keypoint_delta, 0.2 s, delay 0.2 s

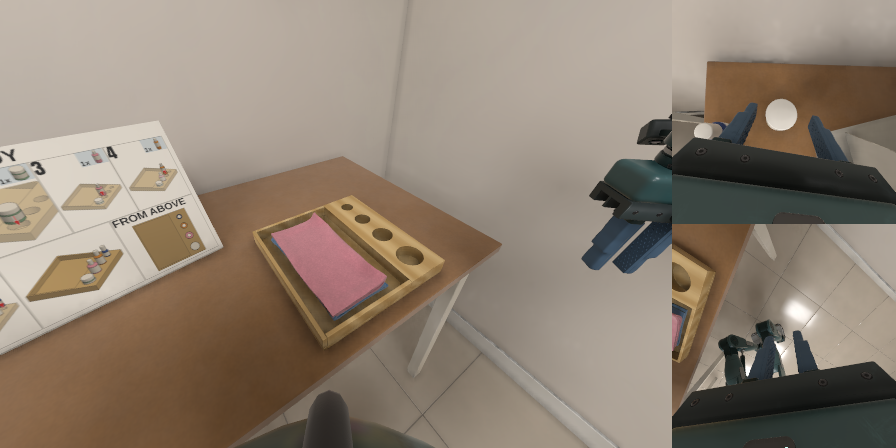R 345 221 214, -1 100 0, 99 1 -15, 26. L -790 293 261, -21 79 57, 94 -1 35, 72. Base. Camera 405, 0 61 79, 100 0 0

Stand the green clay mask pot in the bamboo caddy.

L500503501512500504488500495 B500500500
